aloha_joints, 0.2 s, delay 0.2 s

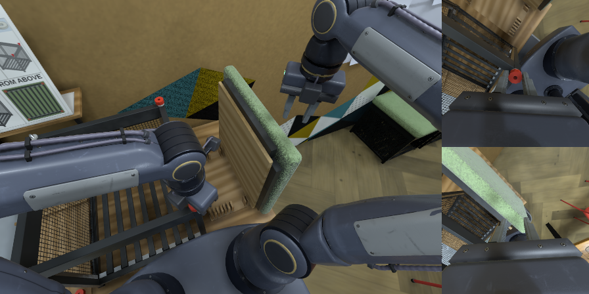R joints -17 -16 -14 102 -24 93 42, 289 -330 526, 3 0 -100, -64 -77 -2, 36. L joints -19 25 52 115 -27 71 25, 218 -36 409, 0 -1 -100, -87 -49 0, 29. Torso joints 578. Base. Camera 38 -30 881, 53 -22 -82, -38 -92 0
[-0.334, 0.441, 0.913, 2.013, -0.478, 1.241, 0.445, 0.26, -0.297, -0.281, -0.240, 1.781, -0.421, 1.620, 0.733, 0.33, 0.578, 0.000, 0.000, 0.000]

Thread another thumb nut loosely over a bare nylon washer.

[-0.201, 0.551, 1.125, 2.011, -0.589, 1.321, -0.339, 0.21, -0.297, -0.280, -0.239, 1.778, -0.421, 1.623, 0.734, 0.33, 0.577, 0.000, 0.000, 0.000]
